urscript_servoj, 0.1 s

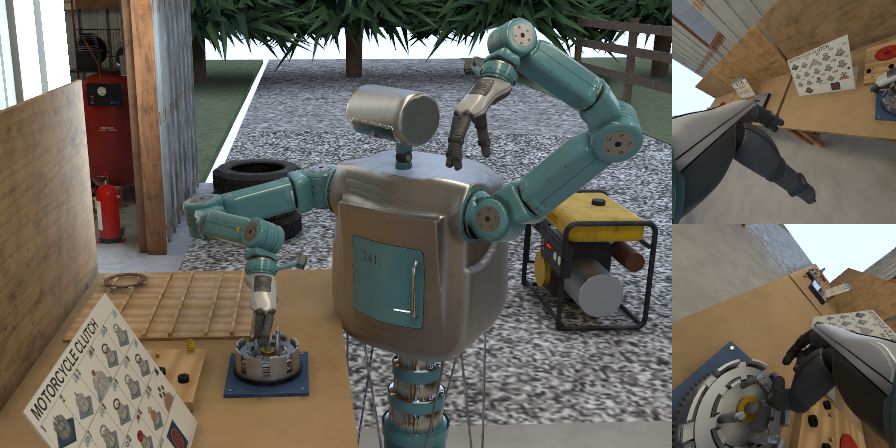R joints 88 35 -82 115 54 -66 42, 499 -45 97, 8 -1 -100, 75 66 6, 13, tips 18 26 107, 18 64 108, 7 44 69. L joints 22 130 42 101 -52 93 -145, 325 306 496, 0 0 -100, -100 0 0, 96, tips 15 12 123, 21 -106 124, 4 -106 125. Torso joints 274. Base. Camera 1563 1001 776, -75 -60 -28, -63 78 0
servoj([1.5313, 0.6107, -1.4375, 2.0074, 0.9392, -1.1466, 0.7288]) # right
rq_move(221) # right
set_thumb([0.018, 0.026, 0.107]) # right
set_index([0.018, 0.064, 0.108]) # right
set_middle([0.007, 0.044, 0.069]) # right
servoj([0.3835, 2.2657, 0.7334, 1.7637, -0.9154, 1.6275, -2.5358]) # left
rq_move(0) # left
set_thumb([0.015, 0.012, 0.123]) # left
set_index([0.021, -0.106, 0.124]) # left
set_middle([0.004, -0.106, 0.125]) # left
set_torso([0.274])
set_base([0.000, 0.000, 0.0000])

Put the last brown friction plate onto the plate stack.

servoj([1.5518, 0.6589, -1.4083, 2.0618, 0.9493, -1.2016, 0.7849]) # right
rq_move(228) # right
set_thumb([0.018, 0.029, 0.107]) # right
set_index([0.018, 0.065, 0.108]) # right
set_middle([0.007, 0.044, 0.073]) # right
servoj([0.3837, 2.2669, 0.7341, 1.7640, -0.9145, 1.6275, -2.5349]) # left
